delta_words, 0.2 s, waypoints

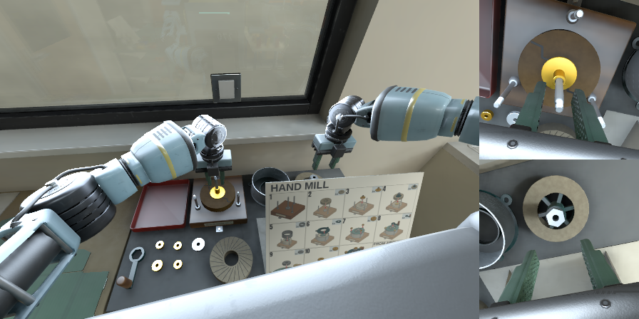R 292 474 446, 1 100 -2, 100 -1 10, 51. L -81 504 401, 0 100 0, 99 0 10, 32. Base. Head -12 45. Camera 1436, 0 71 71, 100 0 0

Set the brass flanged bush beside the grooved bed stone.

R right 0 L left 1 down 12 away 1 tipaway 0 B500500500 E500500
